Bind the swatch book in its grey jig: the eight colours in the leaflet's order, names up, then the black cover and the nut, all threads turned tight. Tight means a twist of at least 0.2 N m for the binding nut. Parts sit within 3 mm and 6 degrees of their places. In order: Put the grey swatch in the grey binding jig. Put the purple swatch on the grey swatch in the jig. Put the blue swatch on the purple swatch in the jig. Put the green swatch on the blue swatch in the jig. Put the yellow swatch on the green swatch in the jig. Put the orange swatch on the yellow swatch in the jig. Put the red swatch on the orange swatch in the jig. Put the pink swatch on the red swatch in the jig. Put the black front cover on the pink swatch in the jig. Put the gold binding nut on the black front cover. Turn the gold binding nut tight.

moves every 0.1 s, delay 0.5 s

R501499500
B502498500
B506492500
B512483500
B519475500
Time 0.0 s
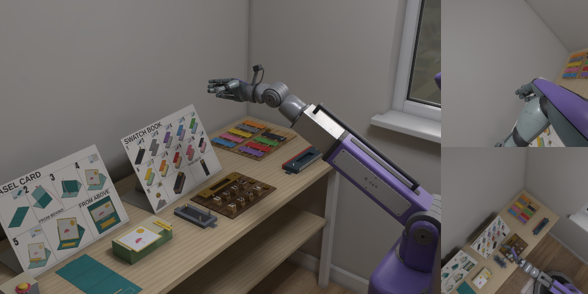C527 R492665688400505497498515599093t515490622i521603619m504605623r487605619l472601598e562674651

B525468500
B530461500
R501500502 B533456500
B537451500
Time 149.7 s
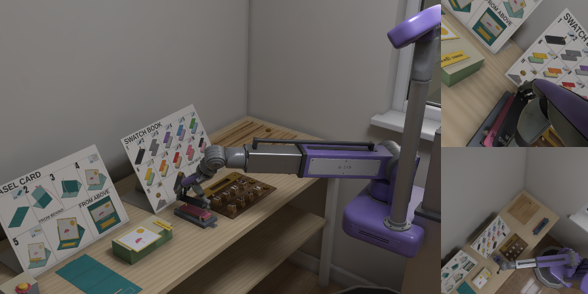C527 R475770677509600499419509558093t515482617i521613614m504613619r488611617l472604597e519721668

R501511500501500500500
R501512500
R501508500
R501506500
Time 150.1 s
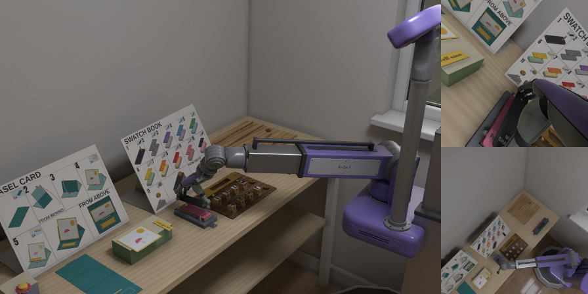C527 R475770677509600499419509558093t515482617i521613614m504613619r488611617l472604597e519721669

R501505500
R501504501
R501502501
hold
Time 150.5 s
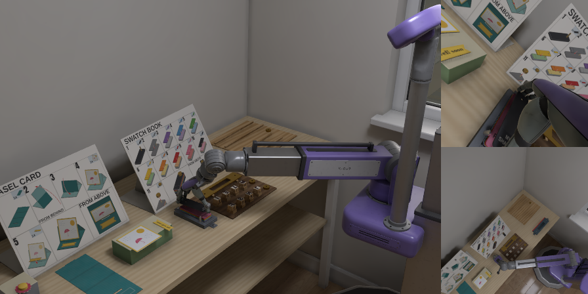C527 R475774677510600500419508558093t515482617i521613613m504613619r487611617l472604597e519724668

hold
R501499500
hold
hold
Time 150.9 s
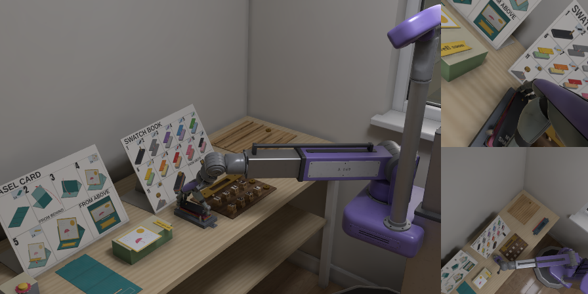C527 R475777677510600500419508558093t515482617i521613613m504613619r487611617l472604597e520726668

R501500500501500501500
R501501500503500503500
R501502500504500504500
R502502500503500504500t497502501i500497502r501496502
Rt500501500i500499500m500499500r500499501
Rt501500500i500500499m500501500r500500499
R501499500500500501500t499500499i500501499m500501499r500501499l500501499
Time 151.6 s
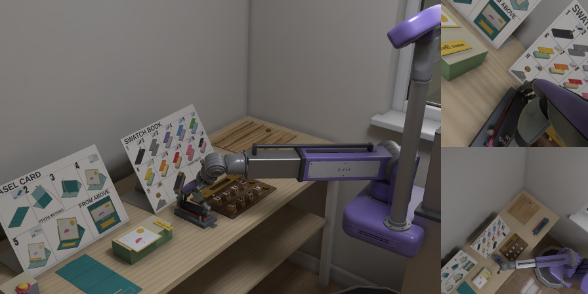C527 R475777677509600500419507558093t515482617i521613613m504613619r487611617l472604597e520727668

Rt498499499m500501499r500501499
Rt499499499i500501500m500501499l500502499
Rt500497499i500503498m500503498r500503498l500503498
Rt501494498i500504497m500505497r500506496l500506495
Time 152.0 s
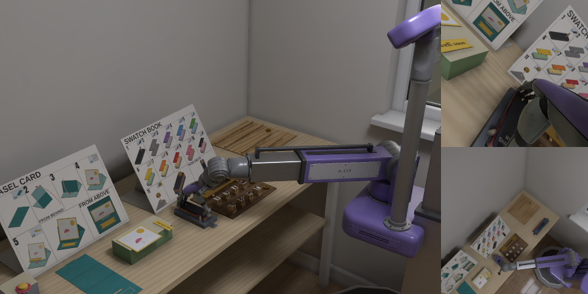C527 R475778677505600504419501559093t515481618i521613614m504613618r487612617l472604597e522729666

Rt500496499i500502498r500506495l500506495
Rl500505495
Rl500504496
hold
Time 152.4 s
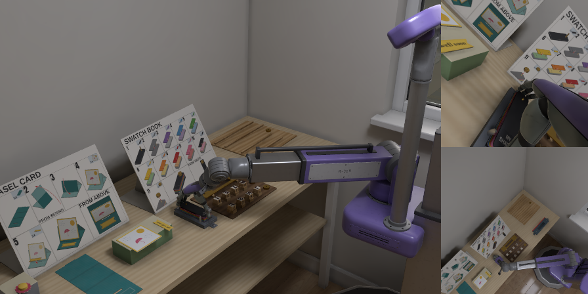C527 R475778677504600504419501559093t514480616i521615612m504614617r487613615l472605596e523729666

Rt500501500
hold
Rr500500501
hold
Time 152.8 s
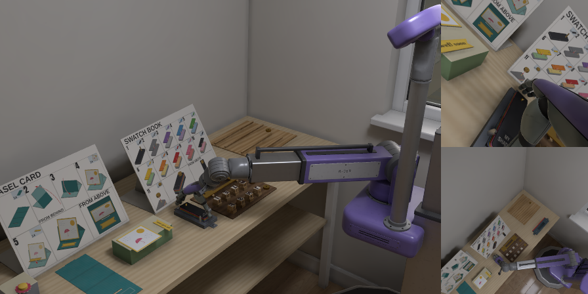C527 R475778677504600504419501559093t515475615i521618610m503619614r487619611l472612591e523729666

R500494501
R500483501
R501475500
R501472500
R501478500
R501488501
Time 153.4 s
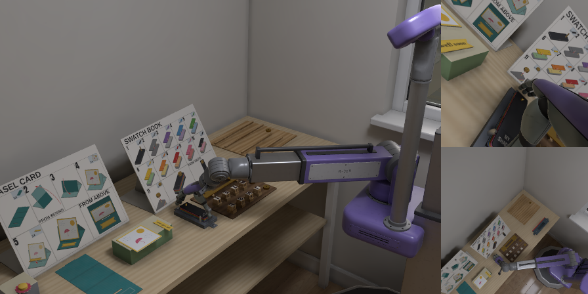C527 R475778677504600504419501559093t514476615i521618610m503619614r487620611l471614588e523729666

R501496501
hold
hold
R501499500i500499501m501499500l500500501
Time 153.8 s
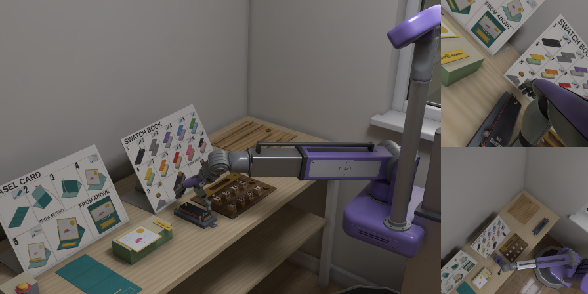C527 R475770677504600504419501559093t514476615i521618610m503619614r487620611l471614588e522722666

Rt501503502i498496503m500485504r500492503l500499502
Rt502507504i496491506m500451501r500467507l500487509
Rt500512506i495488507m501431484r501433494l504450514
Rt498511505i496490505m502441473r503426468l508428494
Rt499508503r504451464l509440474
Rt502503501r503480473l506469472
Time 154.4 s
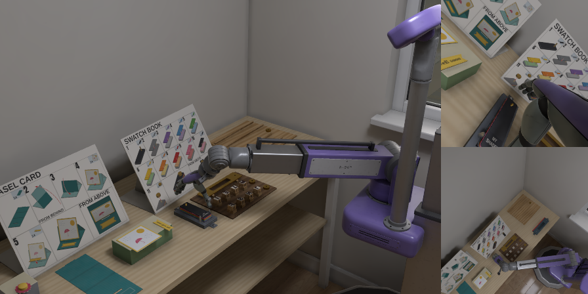C527 R475767677504600504419501559093t514476615i521618610m503619614r487620611l471614588e522720666

Rt501501500m501495492l504490483
Rr501498496l502498496
R503498505t500504500i500497501r500499498l502499496
R506497512t500507500i500494502
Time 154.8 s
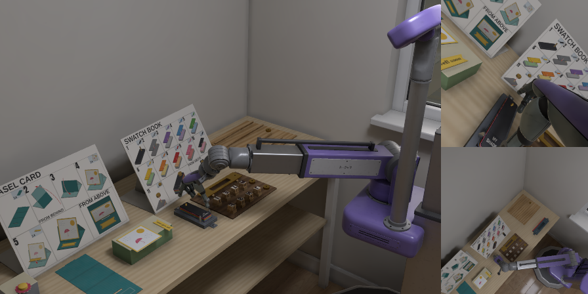C527 R475767677504600504419501559076t514487621i516606618m505550603r488552606l475565602e522720666

R512496525t500510500i500491503m500499499
R518495539t500510499i500491502r500500499
R523493549t500510496i500493502
R525493552t500511489i500492496
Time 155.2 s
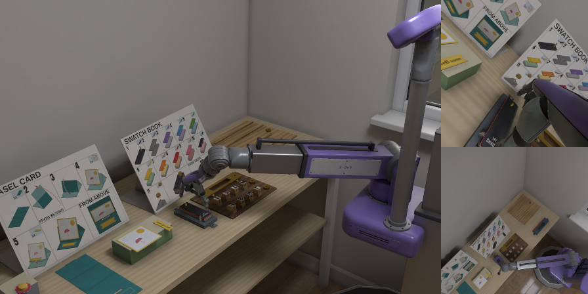C527 R475767677504600504419501559065t515490622i515604618m506537588r491532580l481533574e522720666

R525494553t500510487i499491490
R525495553t501509489i501490485
R525495553t501509493i501491487
R524495553500501500500t501505497i502491493
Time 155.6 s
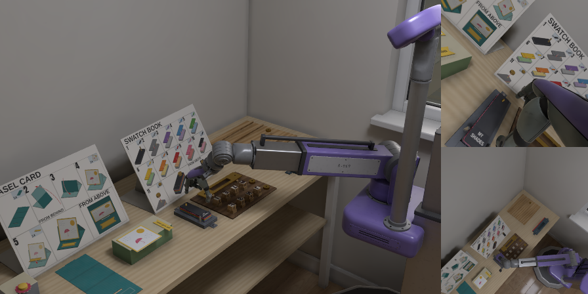C527 R479766686504600504419501558050t515501622i515595621m506536587r491531579l482533571e527719674

R524495553t500504498i500496498
R524495552t500503498i500497499
R524496552500501500500t500502499i500498499
R524497553t500506499i501492498m500499498r500499497l501499498
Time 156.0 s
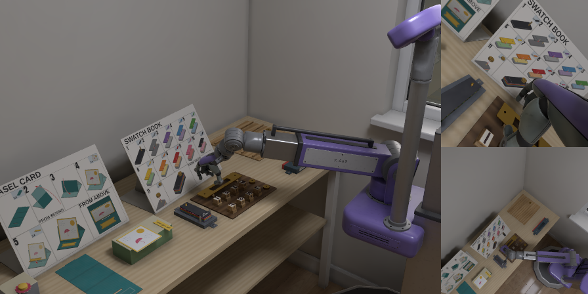C527 R488764704503600504419501558032t516513610i515584615m506536587r491531578l482533571e537717692

R524497553500501501500t500501500i500499500m500501500r500500499l501500500
R525497553i500500501m500501501
R525497553r500500501
R524497554500501500500
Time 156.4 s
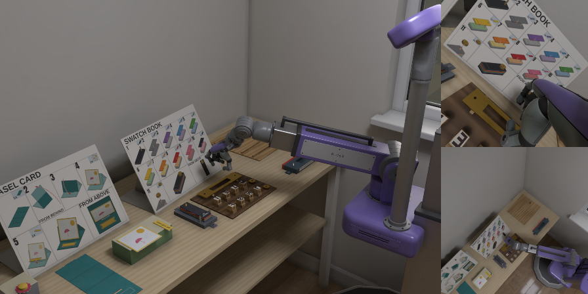C527 R499762728503600503419501559019t517521605i517575606m506536586r491531578l482533571e547716709

R523498553
R524498553500501501500
R524499553500501501500
R524499553
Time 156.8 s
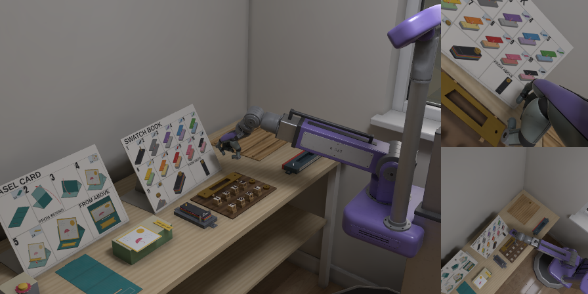C527 R509761750503600502420501560016t517524604i517572605m506536586r492531577l482532570e555716727

R523500553500501500500
R523500553
R523501554500501500500
R523501553
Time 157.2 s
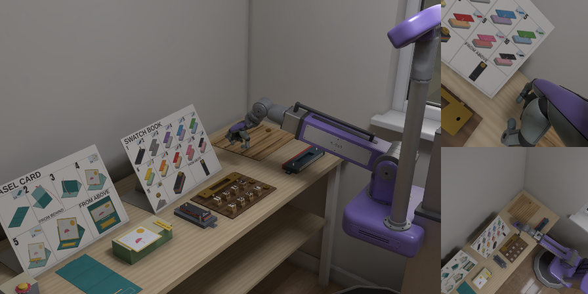C527 R518761771502600502420501560016t517523604i517573606m506537587r492531578l482532571e563715744

R524502553501502501500
R523502553
R523503553500501500500
R522503553
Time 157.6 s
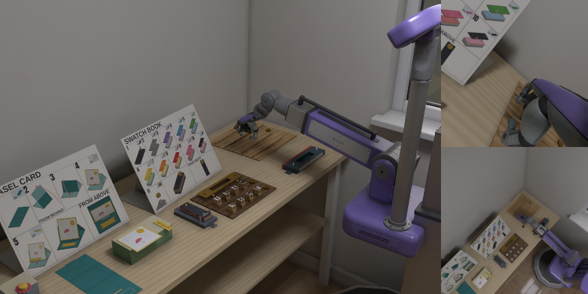C527 R528761793501600501421501561017t517523604i517573606m506537587r492531578l482532571e570715763

R522504552
R522504552500501501500
R522505553
R522505554
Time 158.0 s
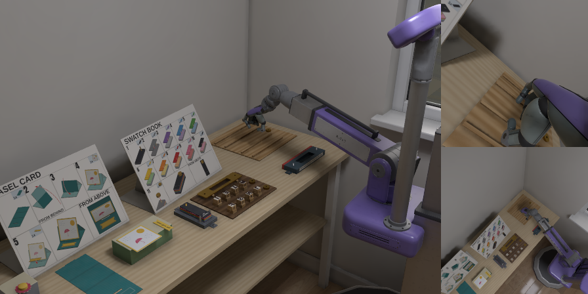C527 R537762815501600501422500562017t517523604i517573606m506537587r492531578l482532571e577716781

R521510551
R520517547
R515526536
R508532519
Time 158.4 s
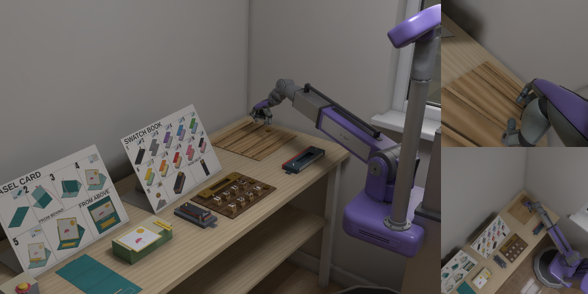C527 R545763834501600500422501562017t517523604i517573606m506537587r492531578l482532571e584717801

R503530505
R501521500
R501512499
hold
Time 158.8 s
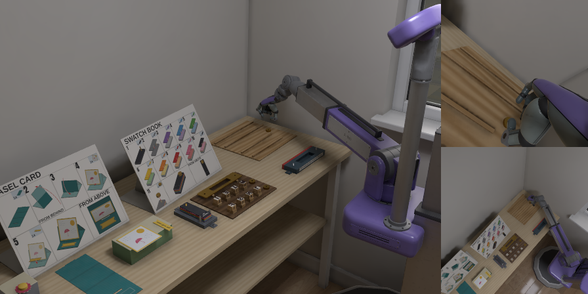C527 R555768857500600499422500563017t517523604i517573606m506537587r492531578l482532571e590721820

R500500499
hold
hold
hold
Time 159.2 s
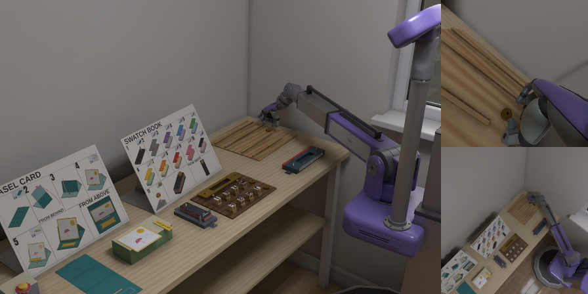C527 R557780862500600500422500563017t517523604i517573606m506537587r492531578l482532571e592731825

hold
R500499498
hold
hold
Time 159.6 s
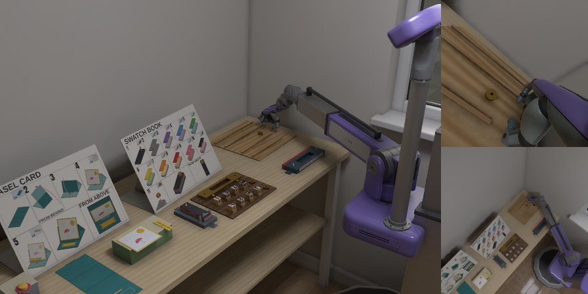C527 R557781862500600500422500563017t517523604i517573606m506537587r492531578l482532571e592732825

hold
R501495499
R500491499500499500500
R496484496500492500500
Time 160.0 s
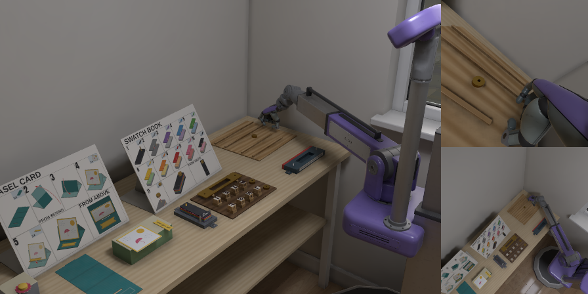C527 R557781862500600500422500563017t517523604i517573606m506537587r492531578l482532571e592732825

R492480492500483500500
R486483486500472500500
R480489480500463500500
R476494478500459501500
R474497476499457501500
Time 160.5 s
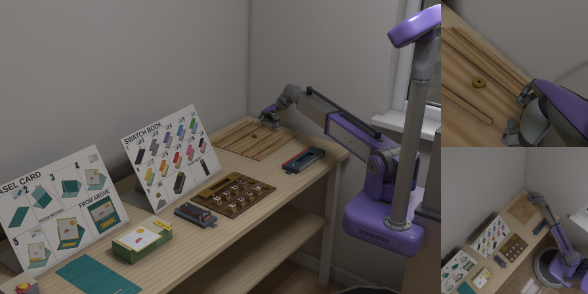C527 R557780862500600500422500563017t517523604i517573606m506537587r492531578l482532571e591731825

R475502477499457500500
R478505480499461500500
R487504487499476500500
R495501495499490500500
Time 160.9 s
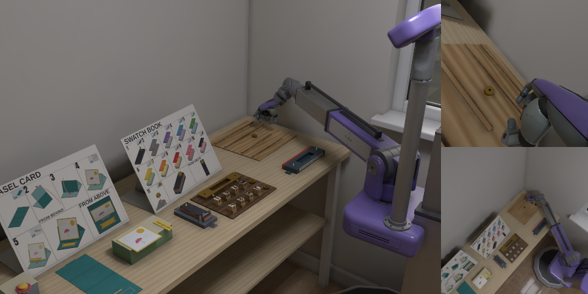C527 R551774857501600500405500532017t517523604i517573606m506537587r492531578l482532571e589725828

hold
hold
hold
R500506498500504501500
